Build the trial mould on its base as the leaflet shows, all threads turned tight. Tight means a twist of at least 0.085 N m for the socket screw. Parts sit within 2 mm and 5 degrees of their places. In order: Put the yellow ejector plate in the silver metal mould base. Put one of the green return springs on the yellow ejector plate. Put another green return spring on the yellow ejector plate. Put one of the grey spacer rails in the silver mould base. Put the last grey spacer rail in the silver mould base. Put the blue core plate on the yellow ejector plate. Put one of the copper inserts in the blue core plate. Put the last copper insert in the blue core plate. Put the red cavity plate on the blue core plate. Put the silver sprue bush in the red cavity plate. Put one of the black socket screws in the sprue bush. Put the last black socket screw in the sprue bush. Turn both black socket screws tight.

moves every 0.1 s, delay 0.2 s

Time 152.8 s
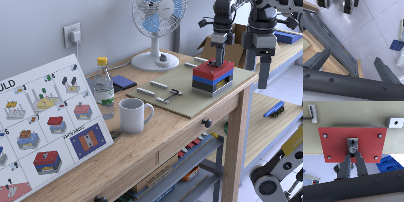C526 R562656638500600500524500597015e600601700 L567617518500600500506500400110e618557467

R499500499500515500500e500497500
R499500498500532500500
R499500498500543500500
R499500498500547500500
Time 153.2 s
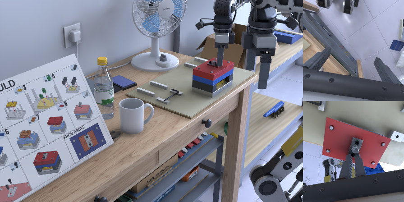C526 R562657638500600500524500597009e599601699 L567617518500600500506500400110e618558467

R499500498500547500500
R499500499500540500500
R498500500500532500500e498496498
R499500500500523500500
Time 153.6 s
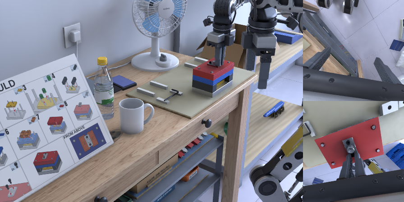C526 R561657637500600500579500561008e598601699 L567617518500600500506500400110e618558467

R500500500500516500500
R500500500500510500500
R500500500500507500500
R500500500500504500500
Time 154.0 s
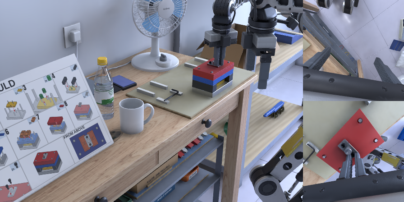C526 R561657637500600500594500534009e598600699 L567617518500600500506500400110e618558467

R500500500500503500500
hold
hold
hold
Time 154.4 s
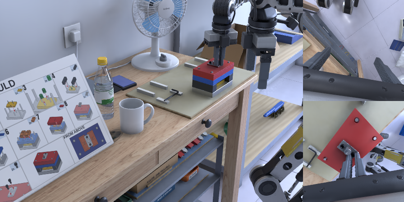C526 R561657637500600500596500528009e598600698 L567617518500600500506500400110e618558467

hold
hold
R500500501500500500521
hold
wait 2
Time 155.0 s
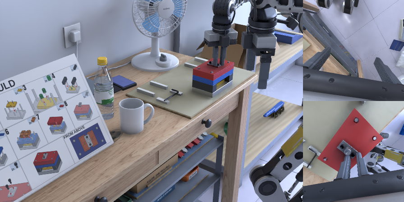C526 R561657637500600500596500528030e598600699 L567617518500600500506500400110e618558467

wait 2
R501490499
R502479499500500500509
R507470500
R513466500500500500524
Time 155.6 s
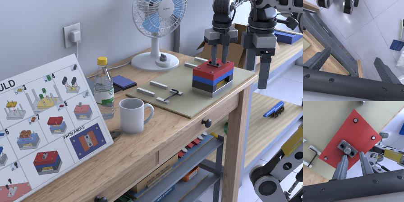C526 R561652637500600500596500528030e598599699 L567617518500600500506500400110e618558467

R520466499
R525470498500500499506
R522478498
R515486499
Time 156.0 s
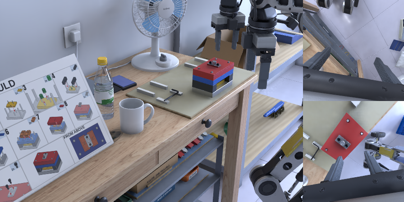C526 R569638636500600500596500528060e601596700 L567617518500600500506500400110e618558467

R507493500
R502498500
hold
hold
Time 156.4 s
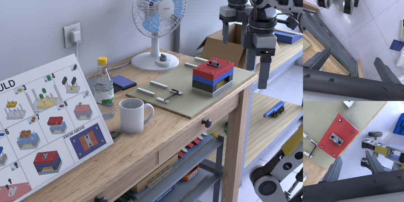C526 R573634636500600500596500528060e602595700 L567617518500600500506500400110e618558467

hold
hold
hold
hold
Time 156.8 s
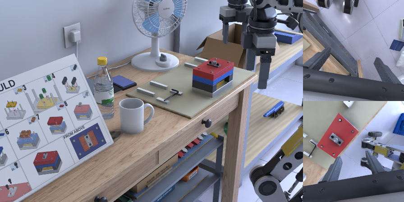C526 R573634636500600500596500528060e602595700 L567617518500600500506500400110e618558467

hold
hold
hold
hold
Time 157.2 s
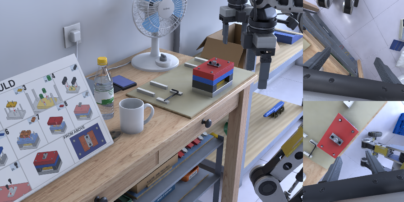C526 R573634636500600500596500528060e602595700 L567617518500600500506500400110e618558467

done
